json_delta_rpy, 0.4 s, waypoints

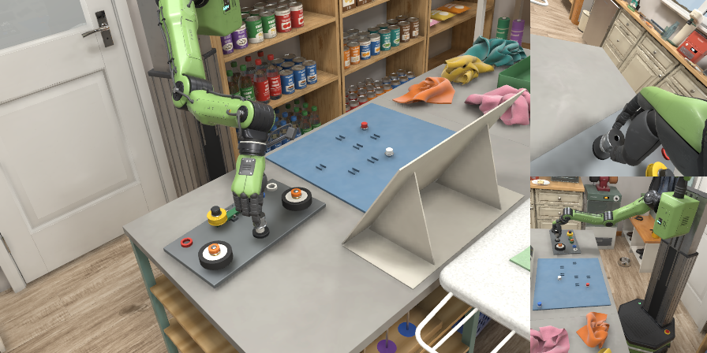R 547 -587 69, 0 0 -100, 22 -98 0, 14, tips 8 25 124, 20 64 126, 7 45 70, -10 41 63. Base. Camera 1098 -1326 760, -48 69 -54, 85 51 -12

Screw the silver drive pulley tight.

{"arm": {"position": {"x": -0.2, "y": 0.3, "z": 0.4}, "rotation": {"roll": 0.0, "pitch": 0.0, "yaw": -0.1}, "grip": 0.19, "thumb": {"thumb_x": 6.3, "thumb_y": -3.9, "thumb_z": 0.1}, "index": {"index_x": -5.1, "index_y": 3.9, "index_z": 0.1}, "middle": {"middle_x": 0.0, "middle_y": 0.0, "middle_z": -0.8}, "ring": {"ring_x": 0.0, "ring_y": 0.0, "ring_z": 0.1}}}
